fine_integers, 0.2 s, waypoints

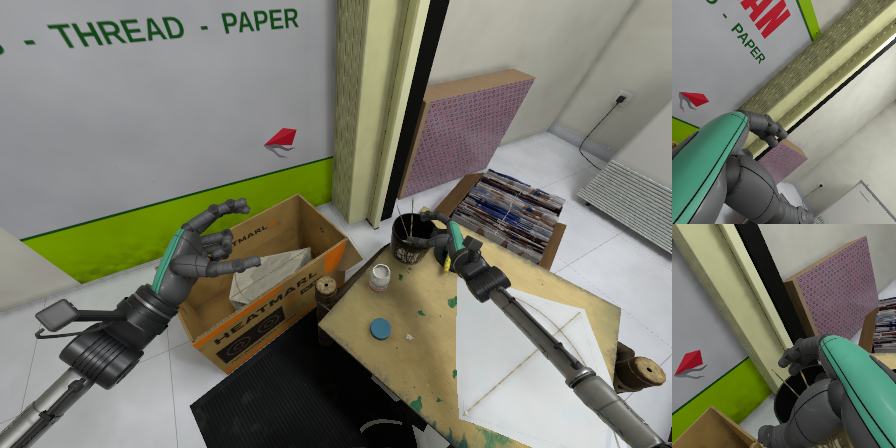R 660 -284 195, 62 67 -42, 77 -62 15, 68, tips 15 6 125, 24 89 125, 6 88 126, -10 40 66, -21 39 59. L 481 98 419, 25 -96 8, -95 -26 -18, 84, tips 15 3 124, 23 -97 125, 6 -95 125, -10 -40 66, -21 -39 59. Camera 218 -8 729, 66 -8 -75, -9 -100 3
65979,-28409,19535,-21013,-11390,-14460,6816,1487,556,12457,2407,8898,12546,592,8847,12559,-967,4021,6600,-2121,3918,5939,48123,9820,41929,12635,-11689,15662,8366,1508,260,12433,2324,-9718,12539,586,-9495,12529,-976,-3997,6616,-2089,-3885,5945

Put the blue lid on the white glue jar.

65405,-28577,19539,-20865,-11416,-14358,8033,1492,-59,12452,2404,9452,12536,590,9458,12551,-970,4028,6601,-2100,3910,5942,48042,7421,39377,12970,-13512,14773,7453,1509,-547,12532,2332,-9239,12592,588,-9238,12530,-980,-4007,6587,-2076,-3933,5844
